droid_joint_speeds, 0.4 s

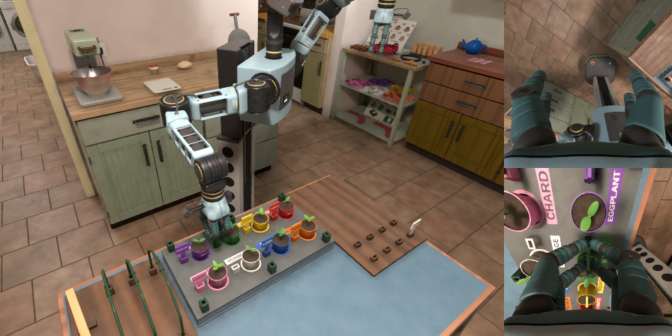R joints 91 142 -96 105 -92 85 -2, 101 -631 99, 0 0 -100, -83 56 0, 1, tips 18 -8 131, 19 10 131, -19 9 131, -19 -8 131. L joints 158 30 -127 80 -37 106 -51, 414 185 464, 0 0 -100, 0 -100 0, 112, tips 19 66 131, 19 -66 131, -19 -66 131, -19 66 131. Torso joints 686. Base. Camera 422 -1180 753, -30 77 -57, 93 37 1

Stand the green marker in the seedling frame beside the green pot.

[0.04, 0.01, 0.06, 0.01, -0.01, 0.09, 0.01, 0.78, 0.000, -0.031, 0.001, 0.000, 0.027, 0.001, 0.000, 0.027, 0.001, 0.000, -0.030, 0.001, 0.00, 0.02, -0.01, 0.04, -0.01, -0.03, 0.01, 0.00, 0.000, 0.000, 0.000, 0.000, 0.000, 0.000, 0.000, 0.000, 0.000, 0.000, 0.000, 0.000, 0.010, 0.000, 0.000, 0.000]
